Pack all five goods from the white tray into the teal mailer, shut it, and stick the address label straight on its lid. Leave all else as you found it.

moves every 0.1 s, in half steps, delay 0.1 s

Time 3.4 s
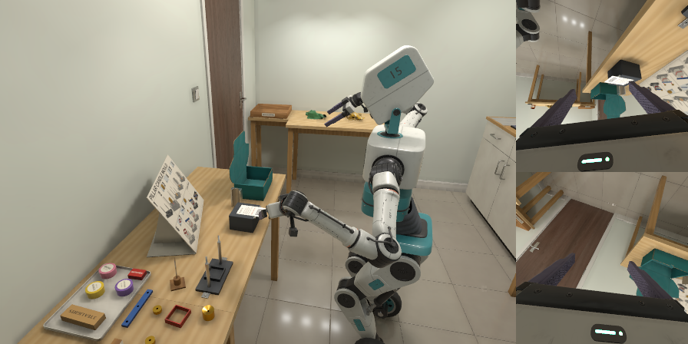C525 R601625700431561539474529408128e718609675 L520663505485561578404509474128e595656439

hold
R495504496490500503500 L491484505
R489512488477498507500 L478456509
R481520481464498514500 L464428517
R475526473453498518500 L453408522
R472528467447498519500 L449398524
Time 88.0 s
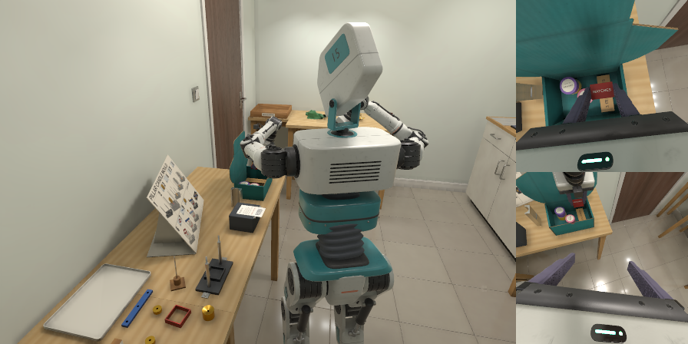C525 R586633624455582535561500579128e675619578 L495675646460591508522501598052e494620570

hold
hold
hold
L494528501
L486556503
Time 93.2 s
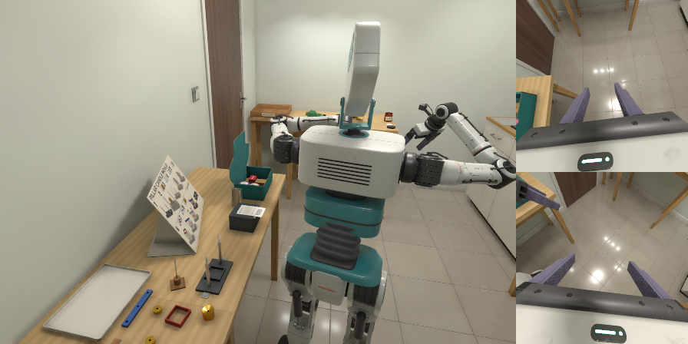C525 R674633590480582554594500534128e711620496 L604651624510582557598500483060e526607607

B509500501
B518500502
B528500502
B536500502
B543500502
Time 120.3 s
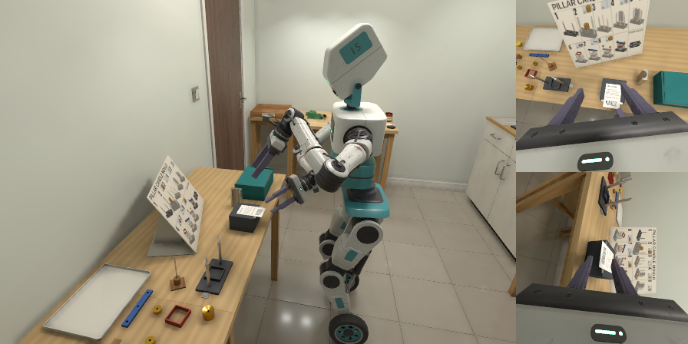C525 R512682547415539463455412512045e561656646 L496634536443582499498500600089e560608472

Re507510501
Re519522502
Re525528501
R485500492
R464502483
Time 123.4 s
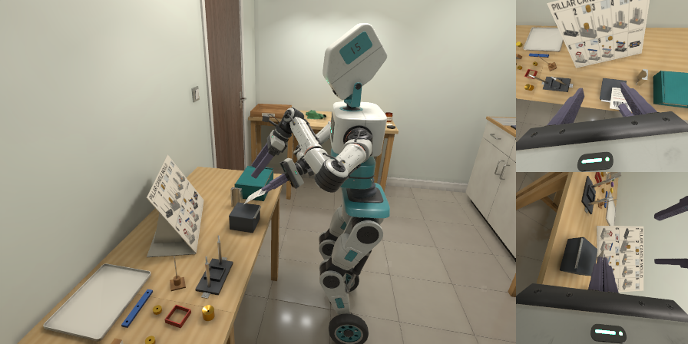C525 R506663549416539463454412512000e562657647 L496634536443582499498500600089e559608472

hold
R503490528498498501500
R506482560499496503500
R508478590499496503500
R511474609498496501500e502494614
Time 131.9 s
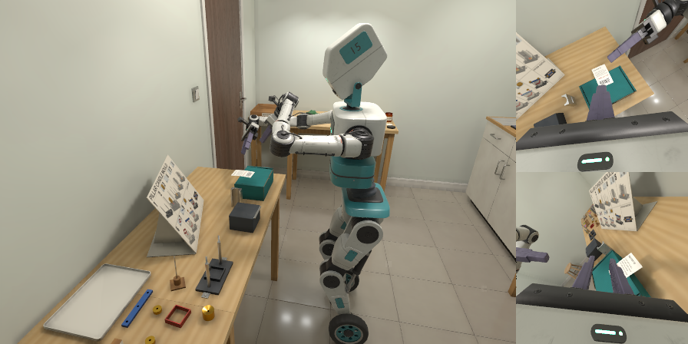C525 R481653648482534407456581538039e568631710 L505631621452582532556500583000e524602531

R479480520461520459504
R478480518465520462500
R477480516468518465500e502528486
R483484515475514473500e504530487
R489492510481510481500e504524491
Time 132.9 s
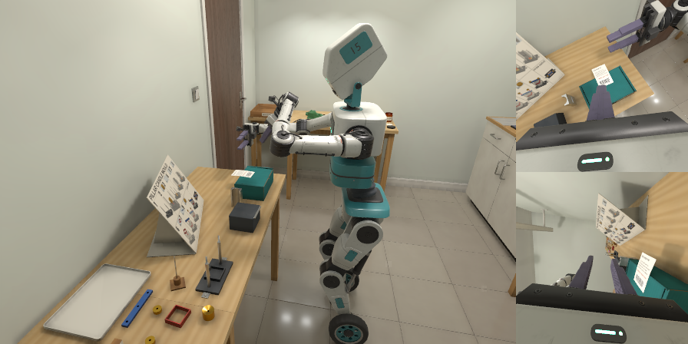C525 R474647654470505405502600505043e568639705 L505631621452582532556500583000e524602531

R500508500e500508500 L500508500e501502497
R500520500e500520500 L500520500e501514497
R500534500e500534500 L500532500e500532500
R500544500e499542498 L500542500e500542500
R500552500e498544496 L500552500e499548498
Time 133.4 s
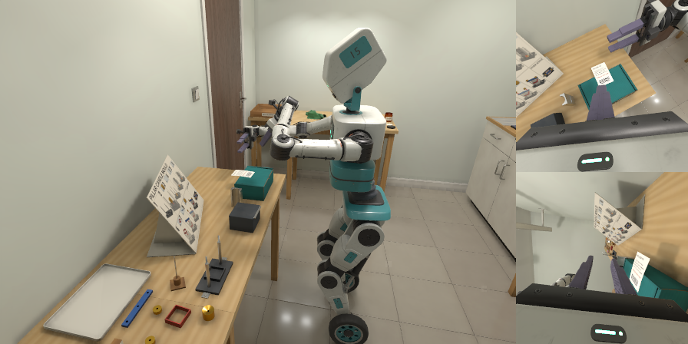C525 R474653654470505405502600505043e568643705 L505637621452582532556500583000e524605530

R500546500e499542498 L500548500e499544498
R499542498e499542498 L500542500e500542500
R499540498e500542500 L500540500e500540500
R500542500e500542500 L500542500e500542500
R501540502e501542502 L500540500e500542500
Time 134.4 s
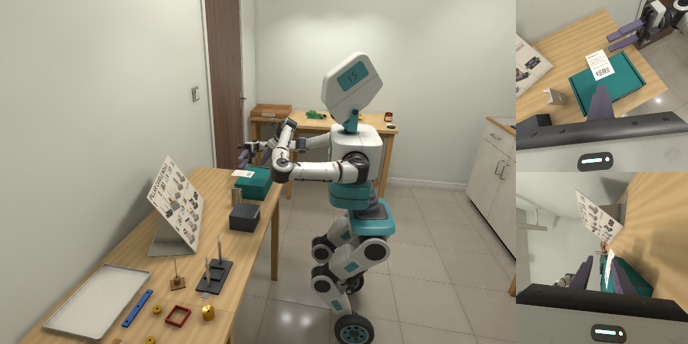C525 R474677654470505405502600505043e568667704 L505661621452582532556500583000e524630530

R500518500e502526504 L500518500e500524500
hold
hold
hold
hold
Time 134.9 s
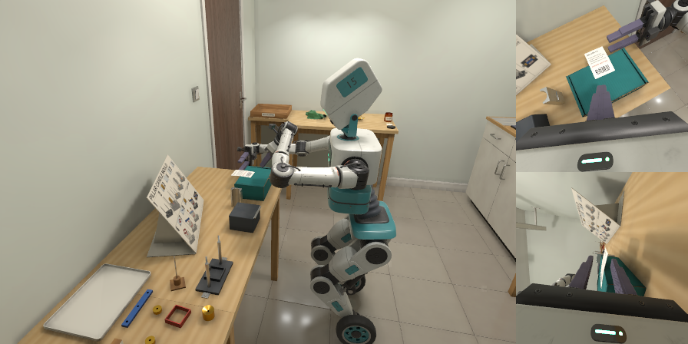C525 R474680654470505405502600505043e568672705 L505664621452582532556500583000e524635531

hold
R492502475
R485504449
R483504446
R487502457
R492500475
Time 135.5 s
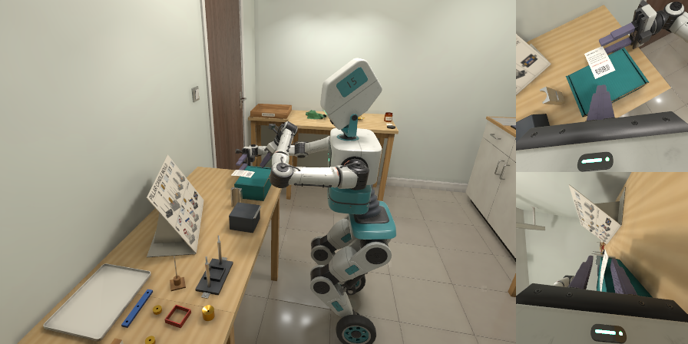C525 R471681646470505405502600505043e566674701 L505665621452582532556500583000e524635531

hold
hold
R500502500500498500460
R500502500500498500460
R500500500501500502460
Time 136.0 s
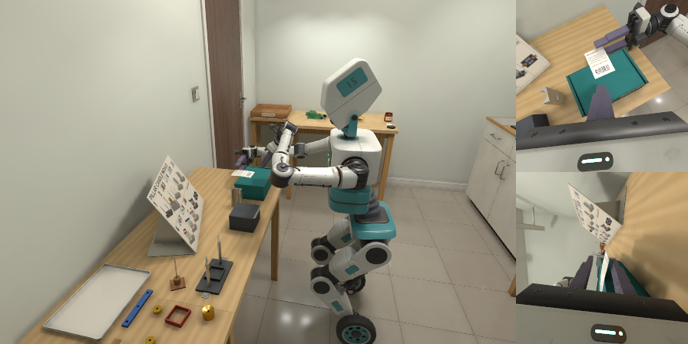C525 R470681643470505405502600505043e565674700 L505665621452582532556500583000e524635531

R501498502501502502460
hold
hold
hold
hold
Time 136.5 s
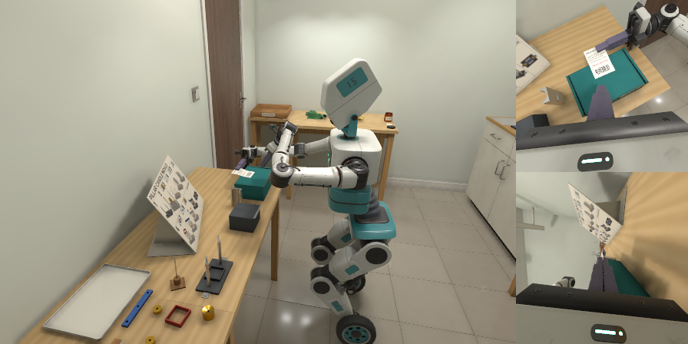C525 R470681643470505405501600505000e565674700 L505665621452582532556500583000e524635531

R502498499
R508484498498498510500
R515466494498498519500
R523460493500500518500
R528462492499500516500e528504528
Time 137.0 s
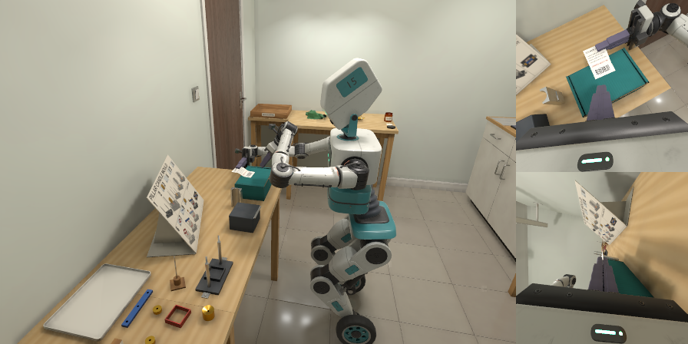C525 R472677642470502405494600504000e567675701 L505665621452582532556500583000e524635531

R518476495
hold
hold
hold
R516498492500498500500 L498510514
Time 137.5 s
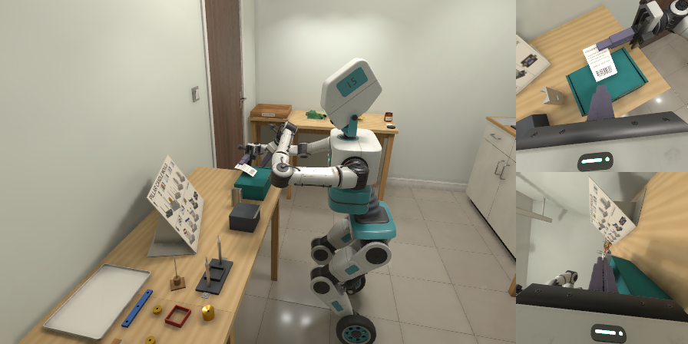C525 R476672641470500405487599504000e571676705 L505665621452582532556500583000e524635531

R535500484500496500500 L497518524
R544502482500494500500 L498514519
R548500480500494500500 L499506507502500499500
R542500481 L498508510
R531502486498496501500 L498516517
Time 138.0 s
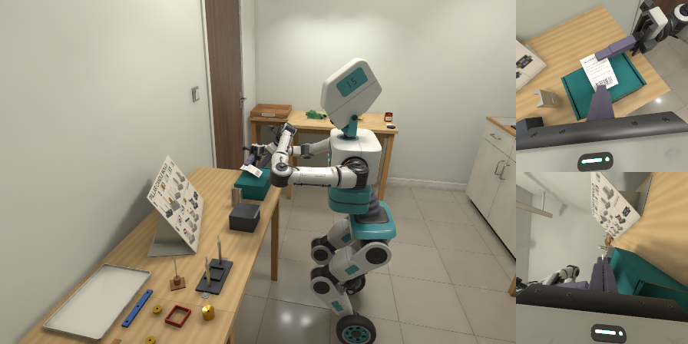C525 R485672637474500404487599504000e577679709 L505667625453582532556500583000e524636534

R517508494499496503500 L498522519
R504514498501498506500 L497522515
R497518499503500510500 L494524510
R494518501503500514500 L495528507
R494516501506500520500 L497528506
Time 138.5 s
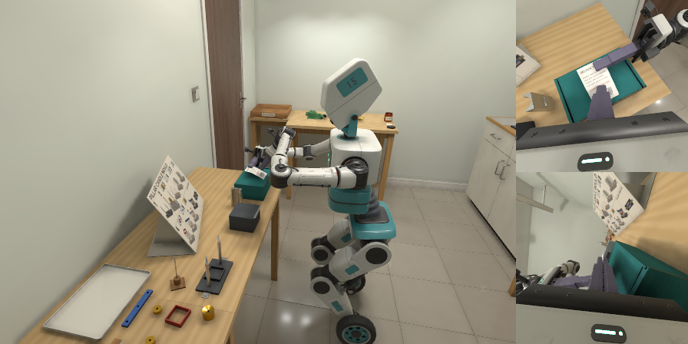C525 R489674635475499403482598504000e580681709 L504673629453582532556500583000e524639537

R496512500506500520500 L495526507
R498508501504500512500 L496526505
L498526501
L500524500
R502500499 L500520500
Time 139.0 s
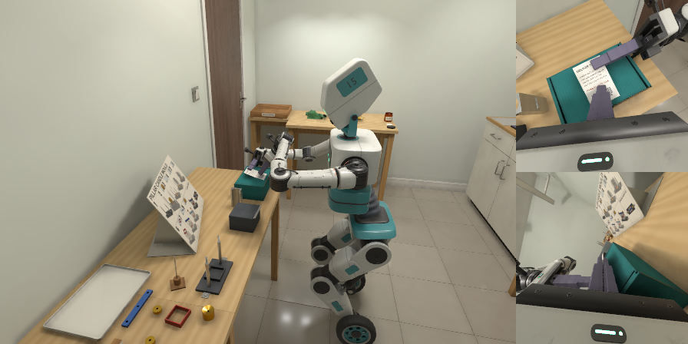C525 R488677635475500403470595507000e579683707 L503681631453582532556500583000e524643537

L499512498
L499512498
hold
hold
R502496499500500500513
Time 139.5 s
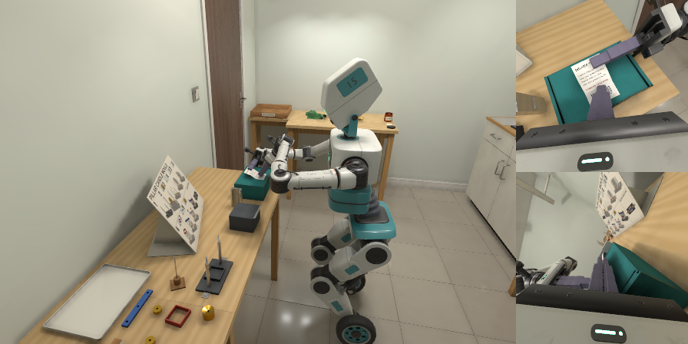C525 R488677635475500403470595507000e579683707 L503682631452581533556499583000e524645536

R504490498
hold
R500498504
R505500522e506492512
R510500542e515488519
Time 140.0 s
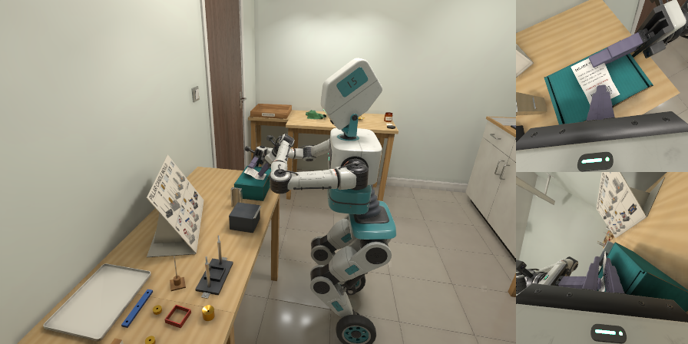C525 R488675635475500403470595507013e580682708 L503682631452581533556499583000e524645536

R513496552
R516490553
R526466554
R536440556500500500529 L499510498
R548422549 L499498498
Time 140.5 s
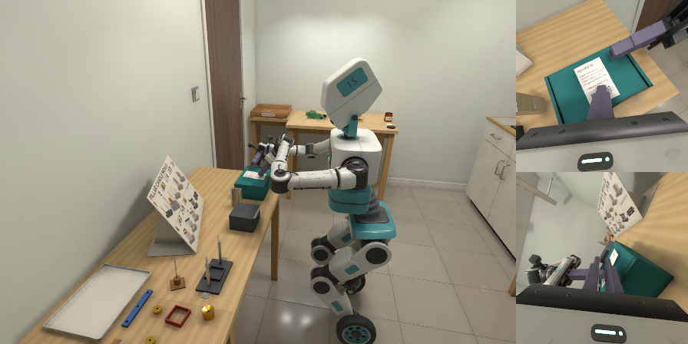C525 R493672649475500403470595507013e585679714 L503682631452581533556499583000e524645536

R559412539500498500540e548476536 L494488501
R563412530498498501540e543484527 L463486508
R560422525498498501540e538488521 L438494514
R546438519500500500540e529488517 L455512512
R531456513500500500522e515494508 L487522505
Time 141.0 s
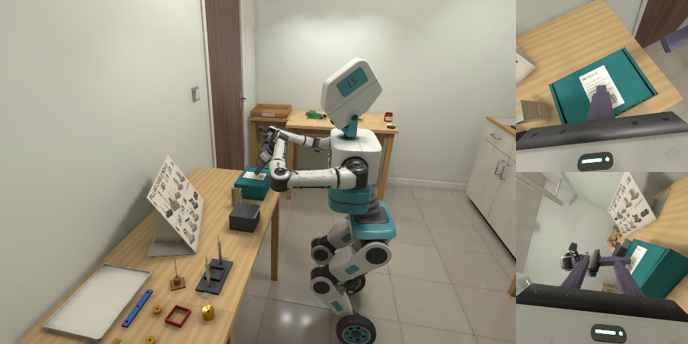C525 R509649659475500403470595508067e597673724 L495680632453582532556500583000e524643538

R516478505 L500516500
L500512500
L500502500
L494490501
L466488509e499484512
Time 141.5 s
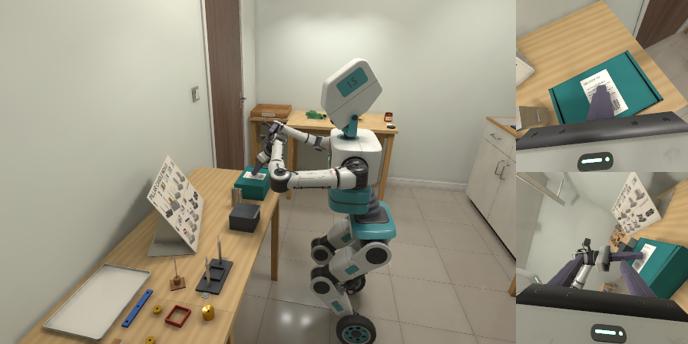C525 R513643661475500403470595508089e600672725 L493682633452582532556500583000e524644538

L440494515
L454512510
L484522504
L500516500
L502514499
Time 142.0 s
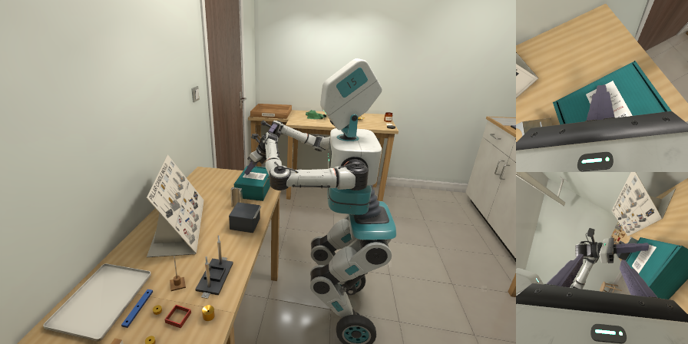C525 R513643661475500403470595508089e599672725 L484681635452582533556500583000e524643540

L502504499
L502492499
L502490499
hold
hold
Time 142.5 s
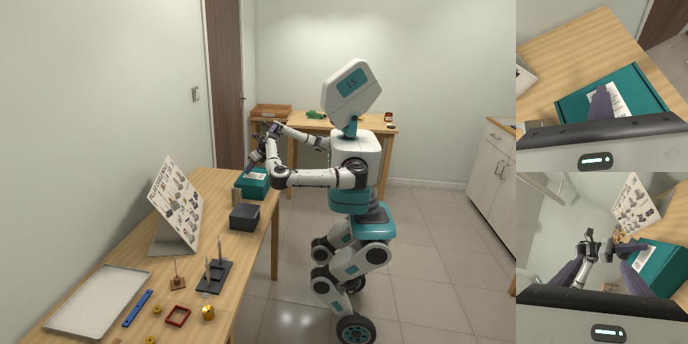C525 R513643661475500403470595508089e599672725 L484680635453582532556500583000e524643541

hold
L505470497
L513438491500498500534
L526418471
L535412450500500500540e502454461
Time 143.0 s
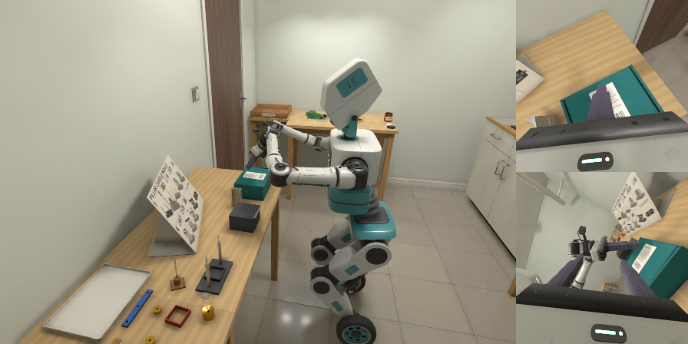C525 R513643661475500403470595508089e599672725 L486671633452582532555500583000e524639541

L538414438500500500540e505452453
R500500500 L537422436500500500540
L529440447499500498540
L521458462499500498522
L512478480
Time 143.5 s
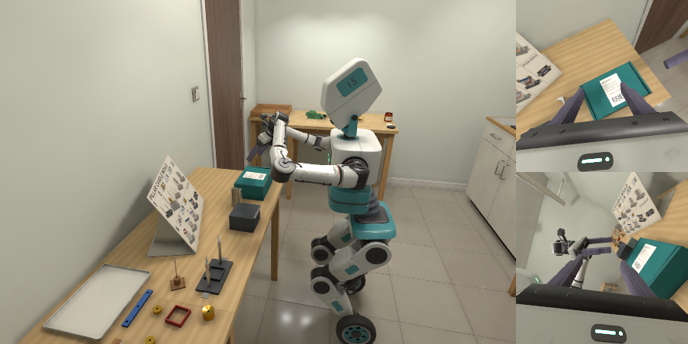C525 R513643661475500403470595508089e600672725 L495650618452582532555499583090e525629529

hold
hold
hold
hold
hold
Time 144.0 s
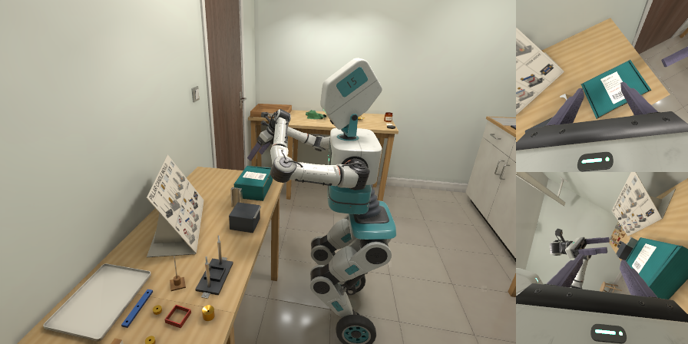C525 R513643661475500403470595508089e600672725 L496649617452582532555499583090e525627528

hold
hold
hold
hold
hold
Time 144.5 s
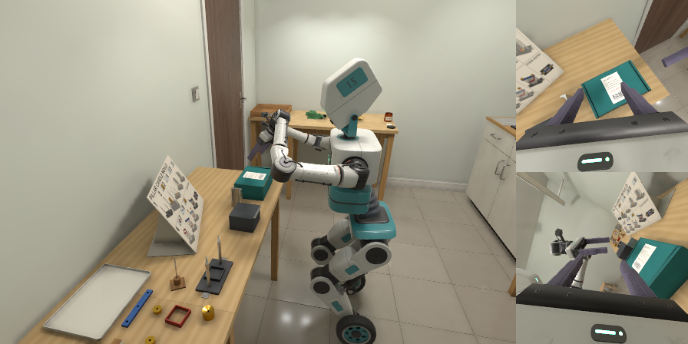C525 R513643661475500403470595508089e600672725 L496649617452582532555499583090e525627528

done
